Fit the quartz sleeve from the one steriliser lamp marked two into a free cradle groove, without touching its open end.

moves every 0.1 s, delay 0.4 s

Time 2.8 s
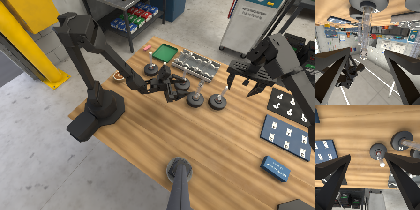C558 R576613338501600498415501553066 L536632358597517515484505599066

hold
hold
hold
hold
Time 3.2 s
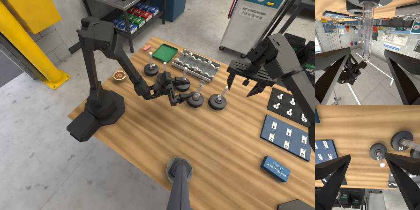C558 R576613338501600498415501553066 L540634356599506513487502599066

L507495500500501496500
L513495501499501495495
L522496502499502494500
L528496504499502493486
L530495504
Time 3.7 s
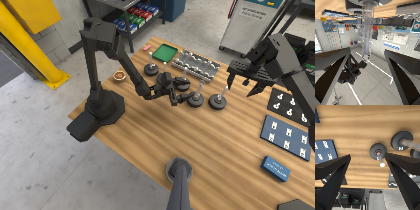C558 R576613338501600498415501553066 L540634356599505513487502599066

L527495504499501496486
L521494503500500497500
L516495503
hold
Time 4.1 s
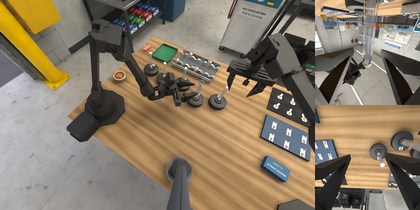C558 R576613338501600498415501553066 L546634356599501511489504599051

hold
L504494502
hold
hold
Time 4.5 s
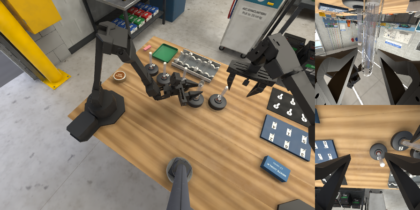C558 R576613338501600498415501553066 L552634357599499511489505599038

L503494502500500498494
hold
L503494502500500498494
hold
L503494501500500498494
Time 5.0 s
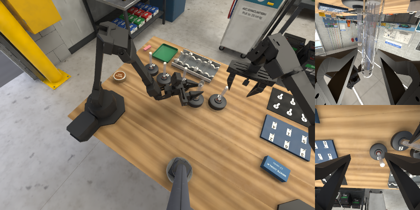C558 R576613338501600498415501553066 L553634357599499511489505599037

hold
L503494501500500498494
hold
L503494501500500498494
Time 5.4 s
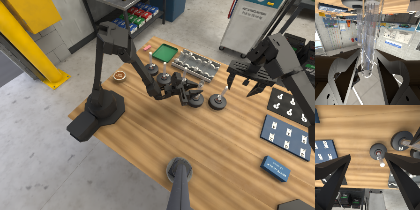C558 R576613338501600498415501553066 L553634357599499511489505599023

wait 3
L502487501
L501479501500500497500
L500467501
L499454501501500496500
L499444502
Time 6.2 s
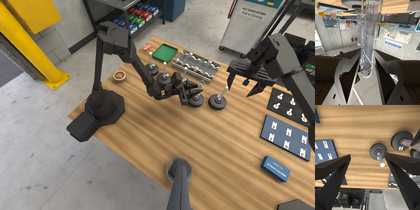C558 R576613338501600499415501553066 L553634357599499511489505599020

L499438503502500496500
L499432504
L500427504501499496500
L500425504
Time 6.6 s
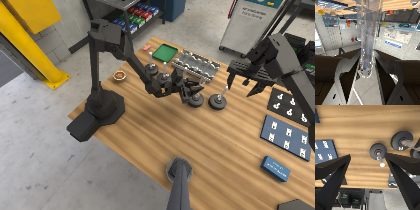C558 R576613338501600499415501553066 L553628357599499511489505599020

L500428503
L500439503501499496500
L500451503
L499465503
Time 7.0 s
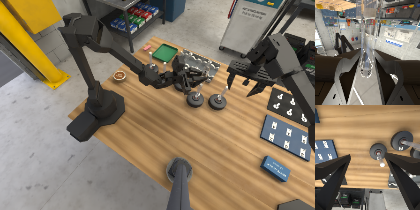C558 R576613338501600499415501553066 L552611358599499511489504599020

L499474503
hold
hold
hold
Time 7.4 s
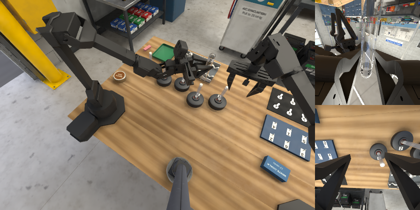C558 R576613338501600499415501553066 L552598358599499511489503599020

L499477507500498496500
L499472514499497498500
L499470525497494501500
L498471535495491506500
L498477541493490510500
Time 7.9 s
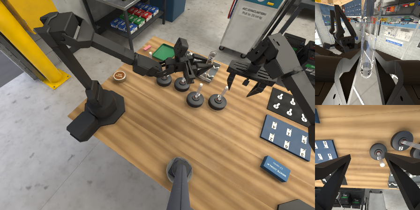C558 R576613338501600499415501553066 L552597358599499511489504599020

L498482544491489514500
L497487544489489515500
L496491543488489516500
L496493541487489515500
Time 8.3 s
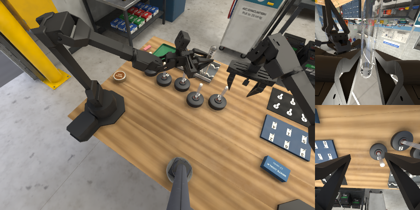C558 R576613338501600499415501553066 L552594364599504515484506599020

L497497542487489515500
L497502543486488516500
L500506535486490516500
L499507536486490516500
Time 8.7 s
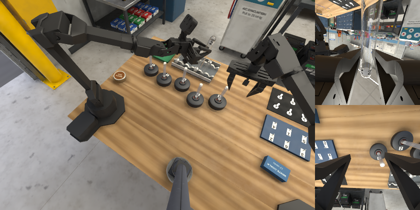C558 R576613338501600499415501553066 L552594377593526525471513595021

L499509538487490517500
L499510538486490517500
L499512536486490516500
L499514535485491516500
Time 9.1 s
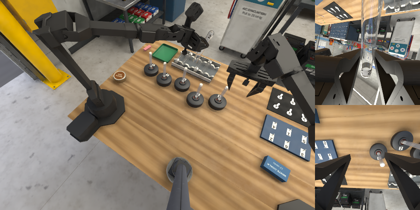C558 R576613338501600499415501553066 L551597389583548529457521588021

L499515535485491516500
L499517534485491516500
L500519534485491516500
L501522532485491516500
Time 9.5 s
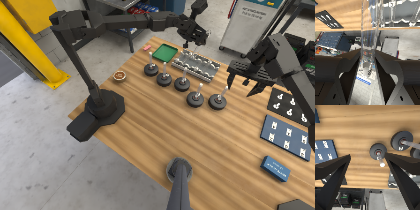C558 R576613338501600499415501553066 L550603400568568527444524579021

L502525531484492516500
L504530530484492516500
L506534529484493515500
L506538526485495514500
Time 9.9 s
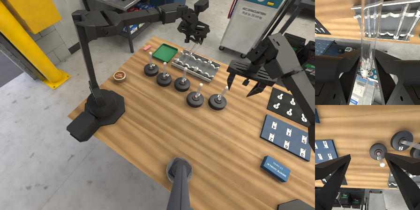C558 R576613338501600499415501553066 L550611410550584519431525568021

L507539522487496512500
L506533517491497508500
L506523512495498505500
L506511508498499501500
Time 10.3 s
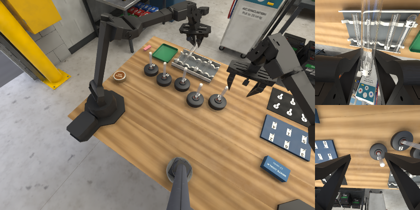C558 R576613338501600499415501553066 L551623420531595506421522557021

L506504505499500500500
hold
L503494503
hold
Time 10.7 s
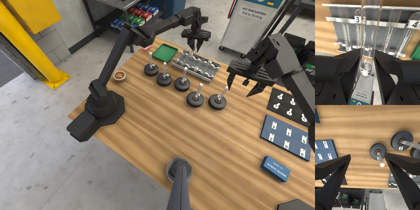C558 R576613338501600499415501553066 L552638425518598494416518551021

hold
L499495501
hold
hold
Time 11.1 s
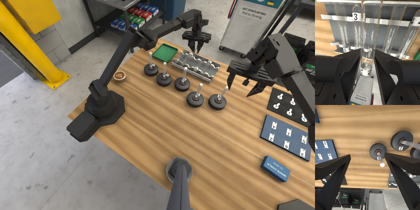C558 R576613338501600499415501553066 L553641426516598493416518551021

R500492500
hold
hold
L502497503
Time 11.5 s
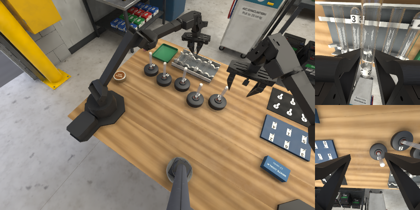C558 R576613338501600499415501553066 L553640426517598493416518551021

L505501505
L507507507
L508510507
L506512506501500498500
L505512505
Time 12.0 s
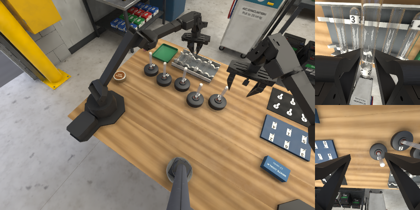C558 R576613338501600498415501553066 L553642426516598492416518551021

L502513503500501498500
L501510502
L502507503
L502504503501500498500
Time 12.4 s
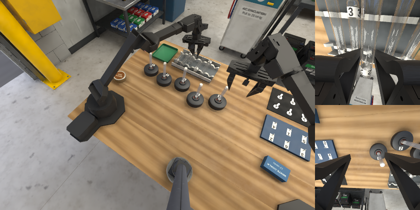C558 R576613338501600498415501553066 L555647428516598493416518551021

L503500504
L502500503
hold
hold
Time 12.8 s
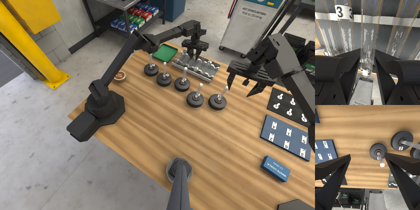C558 R576613338501600498415501553066 L555652428516598491416518551021

hold
hold
hold
L501492502
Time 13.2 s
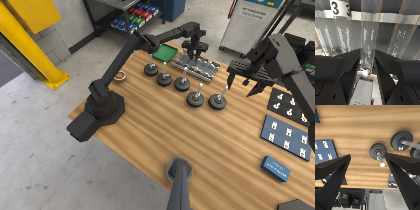C558 R576613338501600498415501553066 L555654428516598492416518552021

L501491502
L501494502500499499500
L501497502500499500500
L501499502
L501500502
L502498503
L502498503501500498500
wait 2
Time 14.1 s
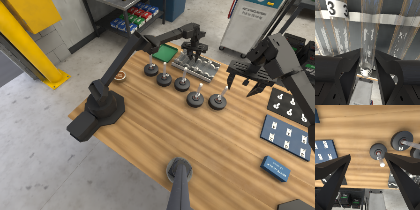C558 R576613338501600498415501553066 L555656428515598491416518551021

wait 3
L500497502500500499510
L500497502500500499508
hold
hold
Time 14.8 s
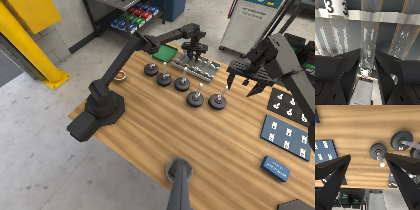C558 R576613338501600498415501553066 L555656428516598491416518551020

L501491502501500498500
L501485503
L501475503502500497500
L501464504503500496500
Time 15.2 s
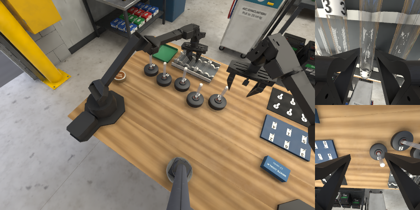C558 R576613338501600498415501553066 L555657428515598491416518551028

L500451504504499495500
L498437504
L492427502
L483422499503500496500
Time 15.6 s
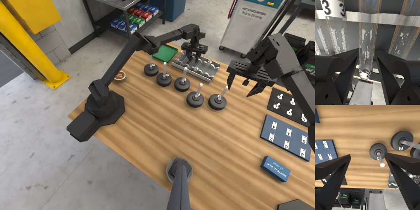C558 R576613338501600498415501553066 L555657428515598490416517551028

L476425495
L472435492
L474448490502500497512
L479461490
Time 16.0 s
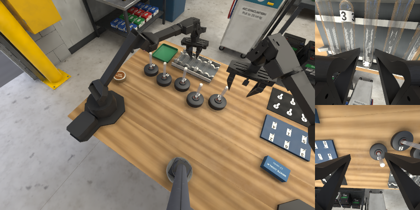C558 R576613338501600498415501553066 L553646427516598492416518551028

L486469492
L493474496
hold
hold
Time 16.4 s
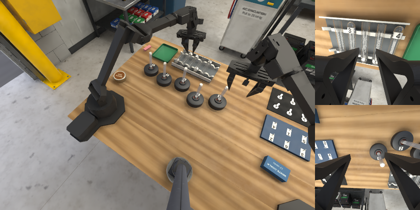C558 R576613338501600498415501553066 L545632425516598491416518551036

hold
hold
hold
hold
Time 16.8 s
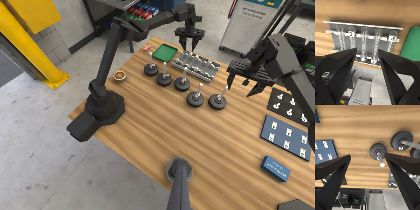C558 R576613338501600498415501553066 L542631422514599490416517551040

hold
hold
hold
hold
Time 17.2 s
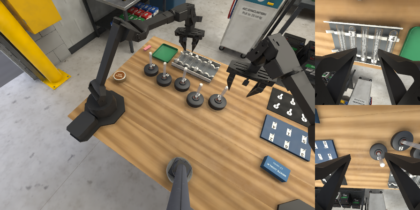C558 R576613338501600498415501553066 L542631422514599490416517551040

hold
hold
hold
hold
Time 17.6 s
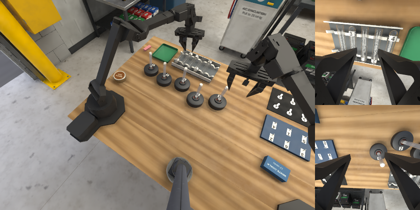C558 R576613338501600498415501553066 L542631422514599490416517551040

done
